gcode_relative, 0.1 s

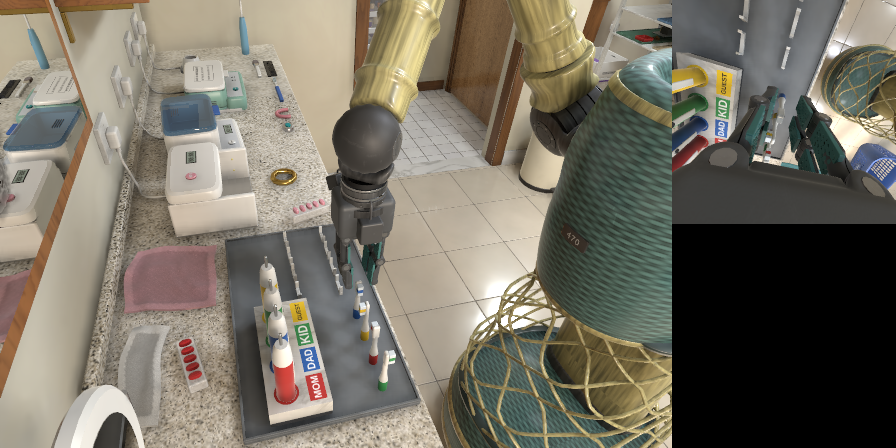R 621 -18 912, 1 -1 -100, -100 8 -1, 27. Camera 826 460 1428, -25 -73 -63, -95 32 1

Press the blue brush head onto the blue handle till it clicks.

G91 G1 X0.2 Y0.6 Z-6.7
